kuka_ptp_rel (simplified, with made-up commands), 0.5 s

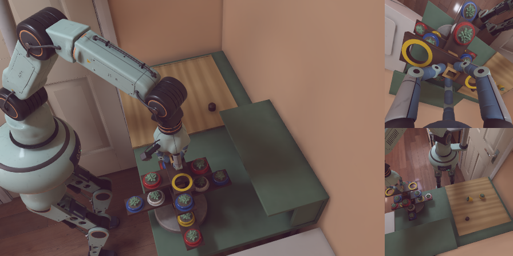R joints 35 26 76 6 74 -138, 454 -303 303, 0 3 -100, -19 98 3, 21, tips 0 -16 145, 17 9 146, -18 9 146. Torso joints 292. Base. Camera 473 -900 1130, 4 65 -76, 99 -11 -4

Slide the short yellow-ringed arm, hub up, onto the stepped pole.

PTP_REL {A1 -0.03, A2 0.44, A3 1.58, A4 0.06, A5 -2.02, A6 -0.18}
GRIP(22.8)
SET_thumb({thumb_x 0.0, thumb_y -5.4, thumb_z 1.6})
SET_index({index_x 24.9, index_y 5.8, index_z 11.1})
SET_middle({middle_x -25.1, middle_y 4.8, middle_z 11.2})
